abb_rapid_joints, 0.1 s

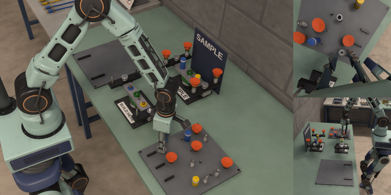R joints 6 34 -23 118 24 32 0, 414 -176 912, 0 0 -100, -71 -70 0, 40. Torso joints 415. Base. Camera 32 -833 1935, 30 63 -72, 90 -43 0
MoveAbsJ [5.5,33.8,-22.8,118.3,23.9,32.4,-0.1], vmax, fine, tool0;
g_MoveTo 39.9;
Set_torso [415.1];
Set_base [0.0,0.0,0.0];

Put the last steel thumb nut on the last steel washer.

MoveAbsJ [5.5,34.0,-22.6,118.4,24.1,32.1,-0.1], vmax, fine, tool0;
Set_base [0.1,0.0,0.0];
